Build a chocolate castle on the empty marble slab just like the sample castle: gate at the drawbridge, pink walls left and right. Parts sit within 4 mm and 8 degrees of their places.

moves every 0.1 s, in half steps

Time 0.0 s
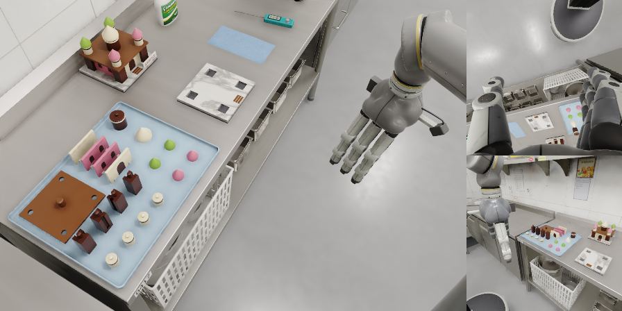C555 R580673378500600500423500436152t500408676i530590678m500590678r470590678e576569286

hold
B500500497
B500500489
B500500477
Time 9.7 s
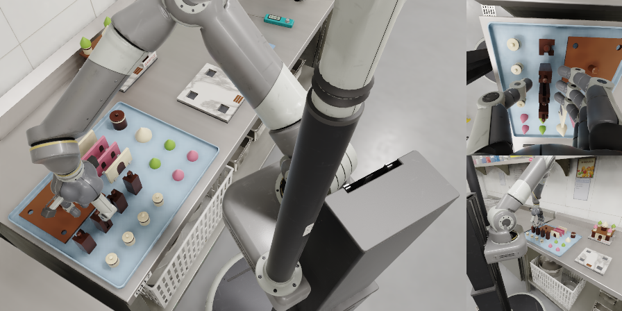C555 R415725365500600500413500550045t500464676i530533678m500533678r470533678e486597400

R498532504
R498556504
R498570501
R500562500501498502500e472534507
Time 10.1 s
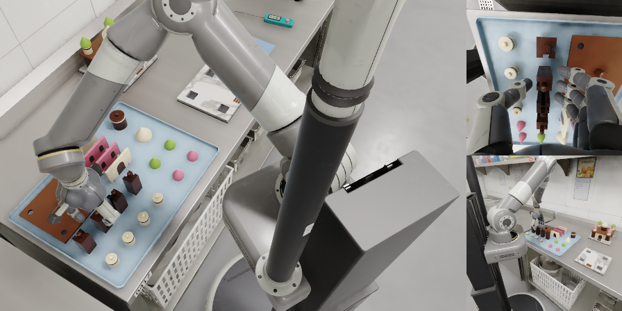C555 R415735365501600500413501549045t500464676i530533678m500533678r470533678e481603401

R500540500
R501518502
hold
hold
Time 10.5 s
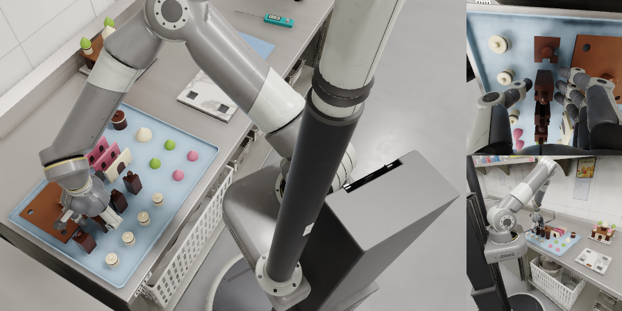C555 R415742365500600500412500548045t500464676i530533678m500533678r470533678e478606401

Rt500504500i500496500m500496500r500496500
Rt500511500i500489500m500489500r500489500
Rt500501500i500499500m500499500r500499500
Rt500504500i500498500m500498500r500498500
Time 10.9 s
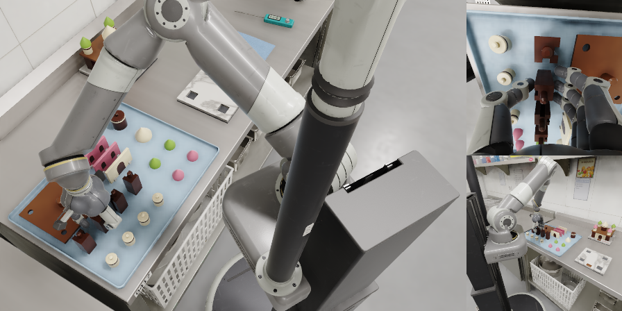C555 R415742365500600500412500548033t500470676i530527678m500527678r470527678e478606401

Rt500504500i500495500m500495500r500495500
Ri500495500m500495500r500495500
Rt500504500i500495500m500495500r500495500
Rt500501500i500501500m500499500r500501500
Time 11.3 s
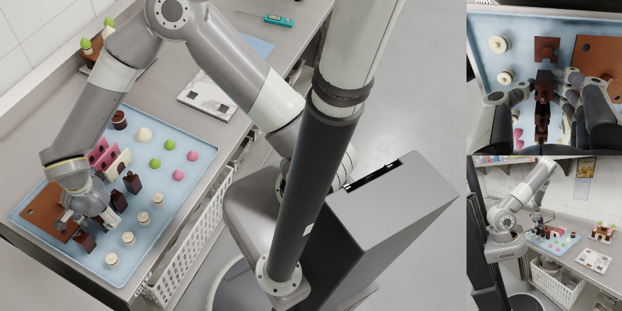C555 R415742365500600500412500548029t500473676i530523678m500525678r470523678e478606401

Rt500504498i500499499m500498499r500499499
Rt500508497i500498499m500496498r500498499
hold
Ri500497499m500494498r500497499
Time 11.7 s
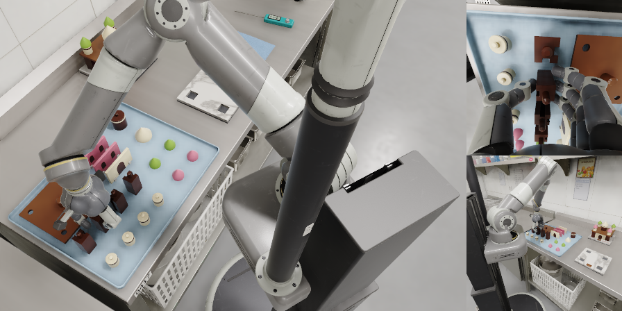C555 R415742365500600500412500548027t500475675i530522677m500526678r470522677e478606401

Rt500505499m500492498
hold
Ri500499500r500499500
Rt500507498i500499500m500491498r500499500
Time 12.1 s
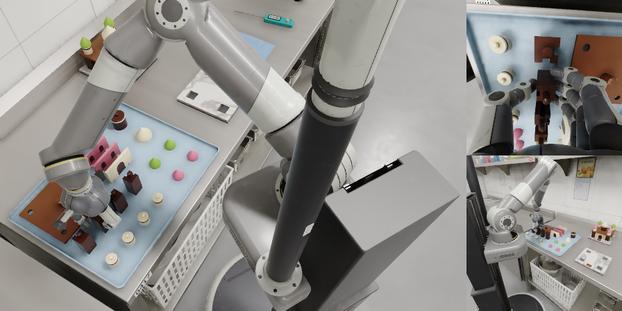C555 R415742365500600500412500548027t500476675i530520676m500526678r470520676e478606401

R500488500t500510497i500497500m500490498r500497500
R500472500m500490497
R503444500m500488497
R504420502t500507498m500489497
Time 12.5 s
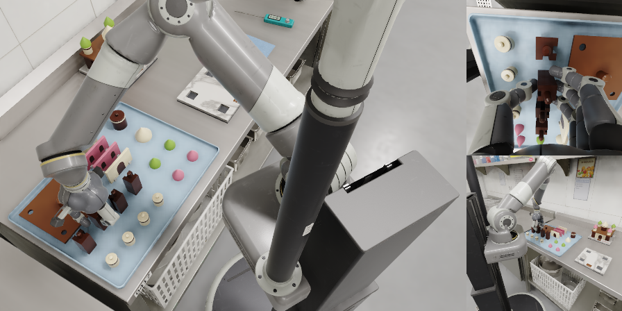C555 R415736365500600500412500548026t500477675i530517676m500527679r470517676e481602401

R503412508500504500500t500506498m500490497
R508418519499506498500t500504499i500501500r500501500
R518428542499512498500t500503500m500491498e556462512
R528440564499520498500i500502501r500502501
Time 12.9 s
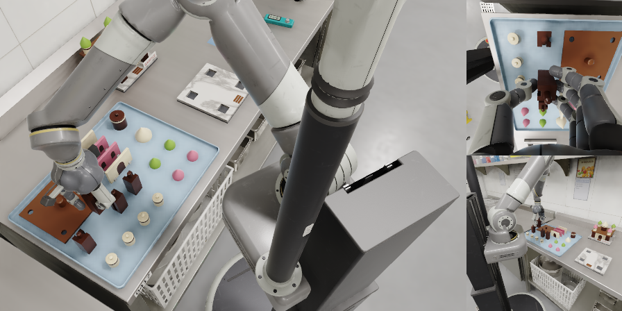C555 R417718370499600500415499553027t500477675i530518676m500527679r470518676e493592401

R539456581500524500500t500503499
R542470589500528500500m500493498
R542480595499530498500t500503499i500501500r500501500
R543488596499530498500t500502499i500501500r500501500
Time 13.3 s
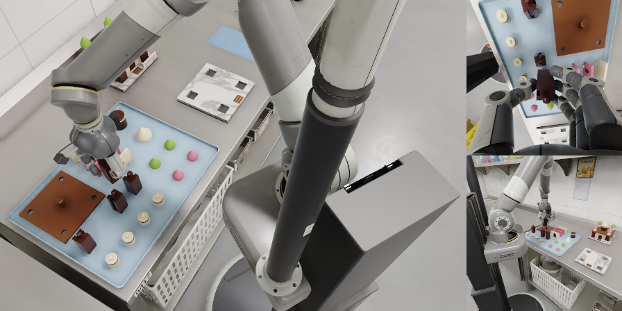C555 R426710389499600500428499569027t500476676i530519677m500526679r470519677e507585403

R544494598500528497500m500494498e546490520
R544498598502528499500i500501500m500493498r500501500
R544502598500530500500t500504499m500493498
R543504596500530500500t500505499i500499500m500492498r500499500
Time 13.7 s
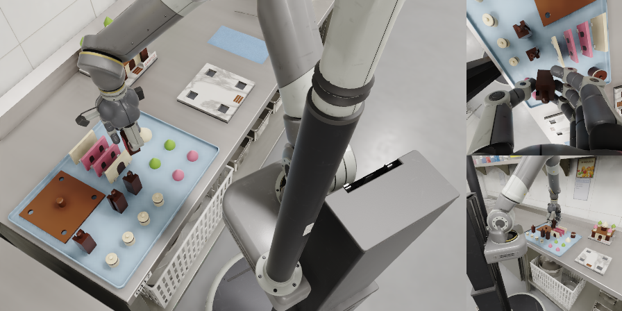C555 R435710408499600500443500582027t500475676i530520677m500525679r470520677e517583407

R544506598502528499500t500506499
R543508596502528499500
R543510596500530500500e527510527
R544512598500530500500t500504499m500493498e526514530
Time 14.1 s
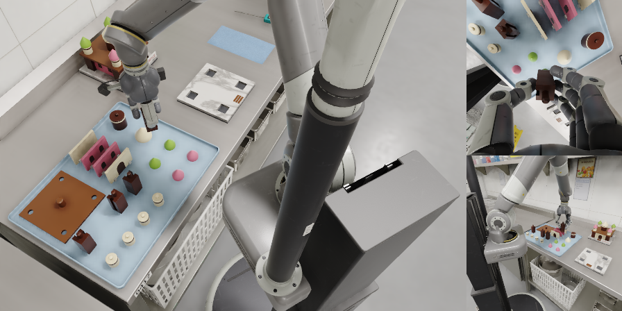C555 R445712432500600500465500594027t500475676i530519677m500525679r470519677e523584412

R544514598502528499500t500503499i500501500r500501500e521514527
R545516595502528499500t500502499m500494498
R543516593500530500500i500502500r500502500
R543516596500530500500t500502499
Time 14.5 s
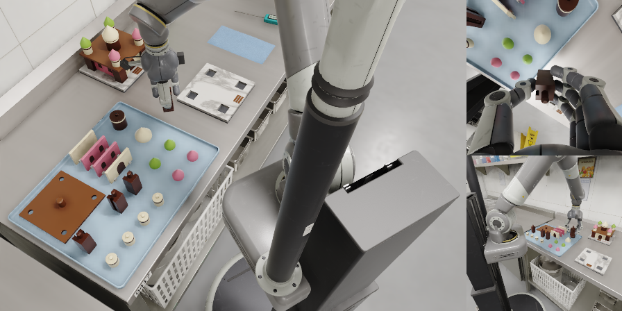C555 R455715453500600499487501599027t500474676i530520677m500525678r470520677e527588418

R544520598502528499500t500503499m500494498
R543520596503528500500t500505498i500499500m500493498r500499500
R543522593503528500500t500507498i500498500r500498500e517530538
R543522593503528500500m500492498e515536539
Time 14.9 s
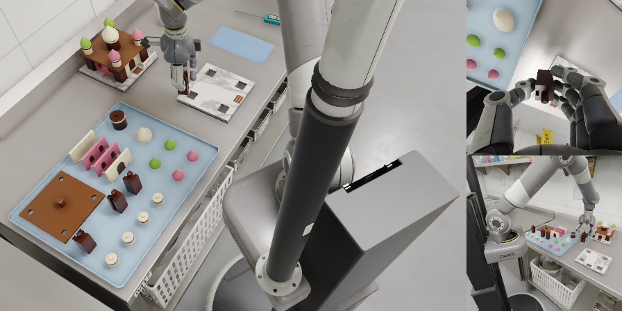C555 R465720474500600500509500600027t500475676i530520677m500525678r470520677e530594426

R543524593501528502500
R543526593500530500500m500493498
R542526595502528499500t500505499
R540528593503528500500t500504499
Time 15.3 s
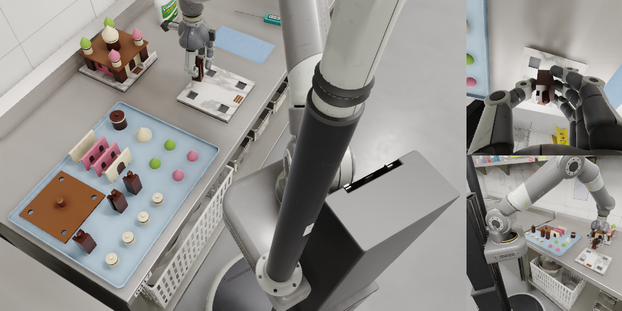C555 R475725495500600499530501595027t500475676i530519677m500525679r470519677e532604435

R540532589503526500500t500503499i500501500m500493498r500501500
R536532578501524502500m500494498
R525528554501516502500t500503499
R515520532502510499500t500503499
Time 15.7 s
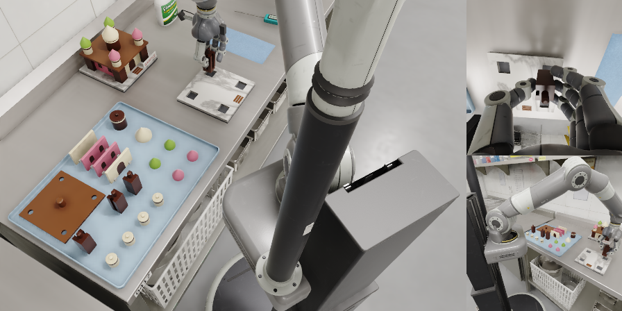C555 R482732512499600499546501589027t500475676i530520677m500525679r470520677e532614442

R504510512m500493498
Rt500504499
hold
hold
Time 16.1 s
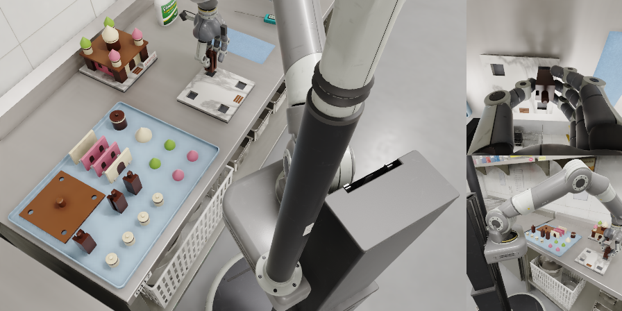C555 R483734513500600500548500588027t500475676i530520677m500525678r470520677e532616443

R499510498
R499522498501498502500
R499526498
R500520500e503512508
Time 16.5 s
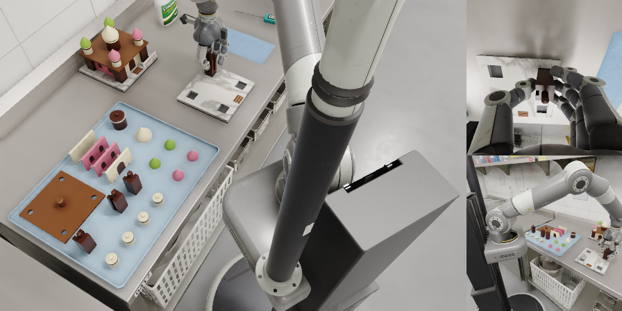C555 R483737513499600500547500588027t500475676i530520677m500525678r470520677e532618443

R500518500e505514509
R500516500
R500510500
hold
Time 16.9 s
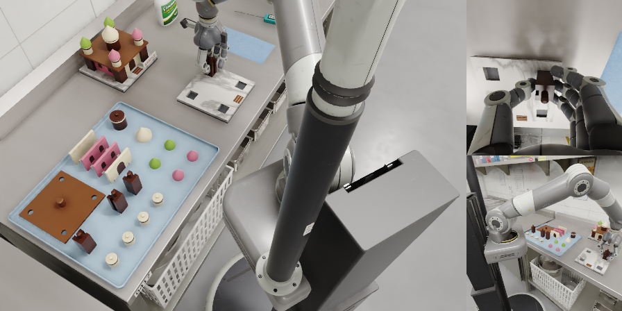C555 R483741513499600500547500588027t500475676i530520677m500525678r470520677e532620445

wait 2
Rt500502499m500496499
Rt500501500m500500501
Rt500498500i500502500m500502500r500502500
Rt500497500i500503500m500503500r500503500
Rt500496500i500505500m500504499r500505500
Rt500495499i500507500m500504499r500507500
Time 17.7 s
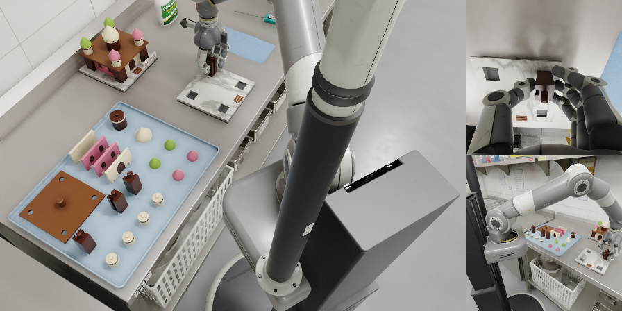C555 R483741513499600500547500588033t500472676i530523677m500528678r470523677e532620445

Rt500496500m500502500
Ri500504501r500504501
Rt500499500
Ri500502501m500499500r500502501
R500492500t500496500i500505500m500503500r500505500
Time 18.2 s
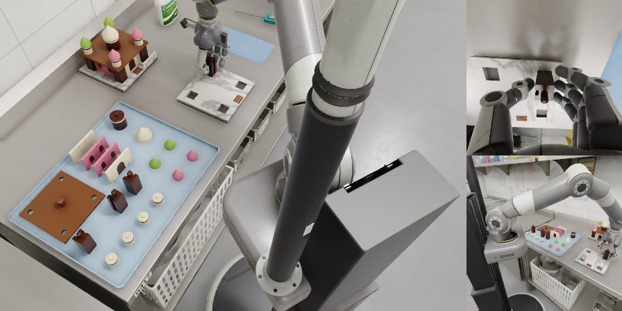C555 R483741513499600500547500588039t500468676i530529678m500530678r470529678e532620445

R500480500
R499458498
R498434494500498500500
R492422481499494498500
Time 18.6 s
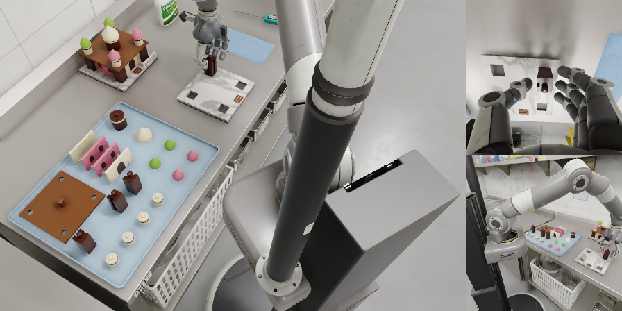C555 R482732513499600501547500588045t500465676i530533678m500533678r470533678e533614442

R485424461499488498500
R474434441500480500500
R468446424500474500500
R462458413499472498500e503452462
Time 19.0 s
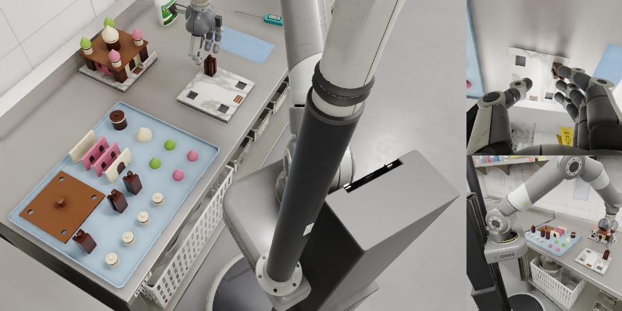C555 R477717501499600501534499594045t500465676i530533678m500533678r470533678e533601433

R459470410499470498500
R460480407497468500500
R457484404497468500500
R457488404499468498500
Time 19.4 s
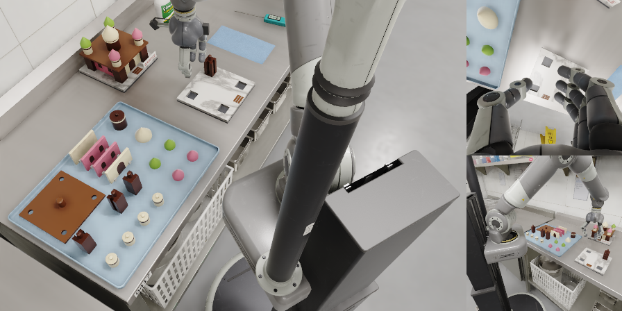C555 R468712480500600501511499599045t500465676i530533678m500533678r470533678e533592424

R457492404499468498500
R457496404497468500500
R459498403497468500500e491484479
R458500405498468501500
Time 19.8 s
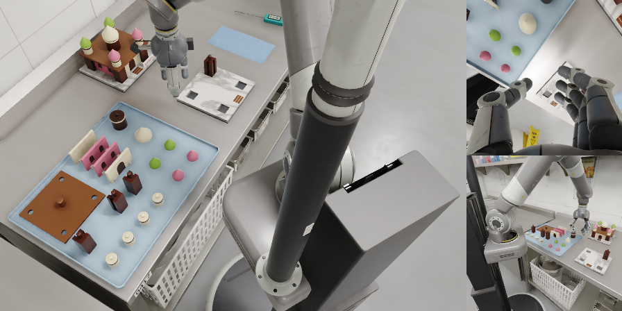C555 R459711459500600501486499599045t500465676i530533678m500533678r470533678e530587418

R458504405498468501500
R457506404500468500500
R457506404500468500500
R460508404499470498500
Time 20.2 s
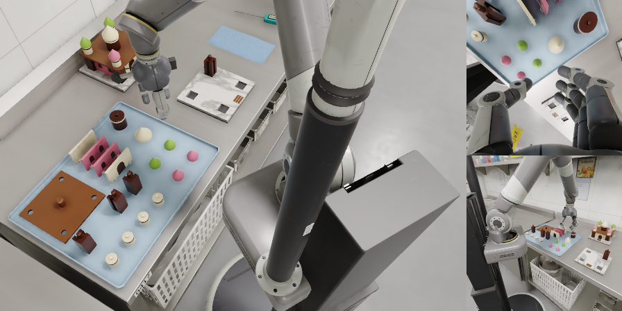C555 R449712438500600501462499592045t500465676i530533678m500533678r470533678e525584413

R458510405497468500500e473502491
R458512405498468501500e471506495
R458512405500468500500e465506492
R457514404500468500500e460510491
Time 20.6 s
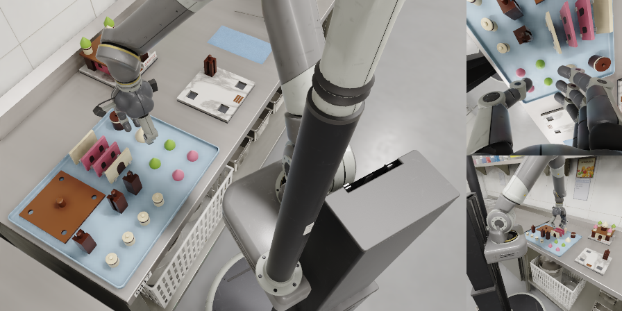C555 R440715417500600501440500580045t500465676i530533678m500533678r470533678e517585410

R457516404500468500500
R460520404498470501500
R460520407498470501500
R462522410500470500500
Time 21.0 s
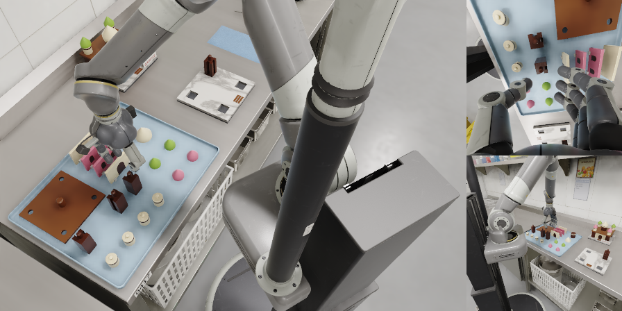C555 R431718398500600500425500566045t500465676i530533678m500533678r470533678e507588408

R463524415500470500500
R469526432498478501500
R481522456498486501500
R492514481
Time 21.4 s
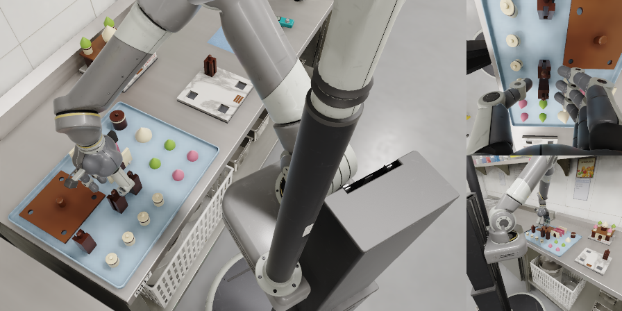C555 R424724382500600500414500551045t500465676i530533678m500533678r470533678e496593405

R498506494
hold
R500500500500498500500
hold
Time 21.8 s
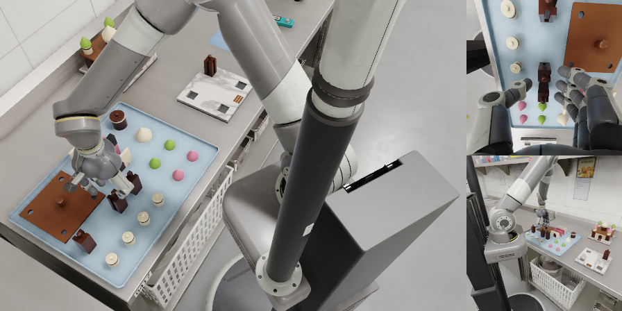C555 R423725380500600500413500549045t500465676i530533678m500533678r470533678e495593405

hold
R500514500e495510509
R500532500
R500556500
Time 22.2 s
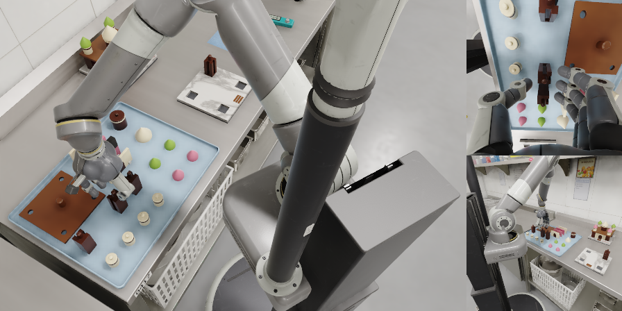C555 R423727380500600500413500548045t500465676i530533678m500533678r470533678e493596407

R499570498
R500560500500500503500
R501540502
R503518500
